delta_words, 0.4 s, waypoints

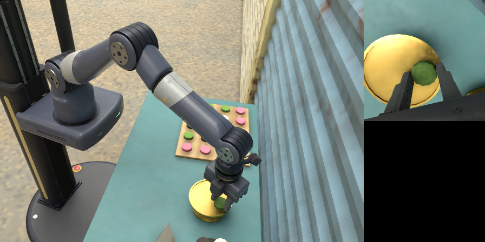R 147 718 492, 0 100 1, 70 0 -71, 36. Base. Camera 792, 3 65 75, 100 -5 0

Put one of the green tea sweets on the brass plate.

R down 5 away 1 open 15 B500500500
